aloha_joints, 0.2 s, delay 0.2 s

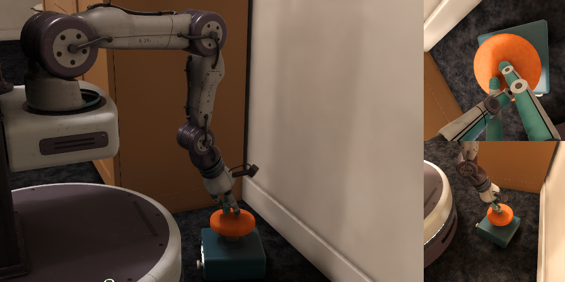R joints -14 85 106 -40 167, 447 98 172, 48 12 -87, -77 -42 -48, 27, tips 0 28 109, 12 7 131, -15 9 131. Torso joints 151. Camera -56 -902 759, 38 86 -35, 92 -40 1
[-0.247, 1.478, 1.848, -0.699, 2.917, 0.22, 0.000, 0.028, 0.109, 0.012, 0.007, 0.131, -0.015, 0.009, 0.131, 0.151]

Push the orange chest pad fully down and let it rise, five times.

[-0.247, 1.553, 1.766, -0.693, 2.917, 0.21, 0.000, 0.028, 0.110, 0.012, 0.007, 0.131, -0.013, 0.008, 0.131, 0.152]
